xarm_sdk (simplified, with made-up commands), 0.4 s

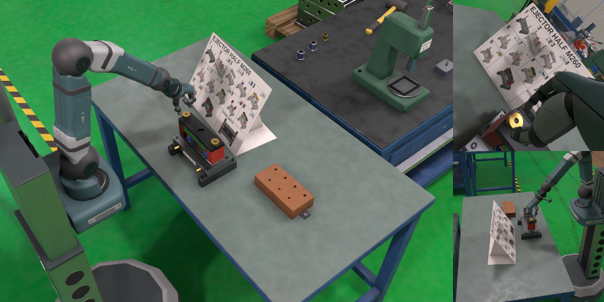R 498 102 203, 0 0 -100, 98 19 0, 21, tips 15 22 125, 15 73 126, 7 43 74. Base. Camera -210 -1077 1411, 42 55 -72, 79 -61 -1
arm.set_servo_cartesian([498.0, 101.5, 202.8, -179.9, 0.0, 101.1])
arm.set_gripper_position(190)
arm.move_thumb(15.4, 21.6, 124.7)
arm.move_index(15.5, 73.0, 125.8)
arm.move_middle(6.5, 43.2, 74.0)
base.move(0.0, 0.0, 0.0)

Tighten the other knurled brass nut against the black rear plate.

arm.set_servo_cartesian([469.9, 75.2, 256.3, -180.0, 0.0, 98.3])
arm.set_gripper_position(343)
arm.move_thumb(15.4, 9.6, 124.7)
arm.move_index(15.5, 84.0, 125.8)
arm.move_middle(6.5, 43.3, 74.2)
